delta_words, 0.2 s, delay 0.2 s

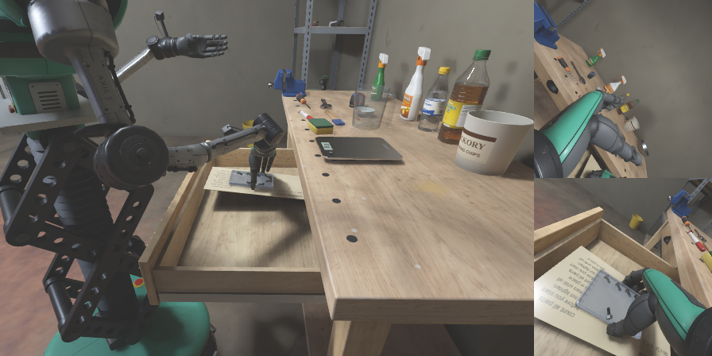R -36 400 752, -14 99 0, 0 0 100, 79, tips 15 -1 124, 21 93 125, 4 94 125, -13 94 122, -27 90 109. L -192 22 1033, 68 -12 -72, -73 -4 -68, 96, tips 15 12 123, 21 -106 124, 4 -106 125, -13 -107 122, -28 -104 102. Camera 472, 1 47 88, 100 -1 0

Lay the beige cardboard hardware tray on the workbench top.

R left 18 up 46 near 1 tipaway 0 close 15t500518501i500490501m500494500r500498500l500500500 L right 0
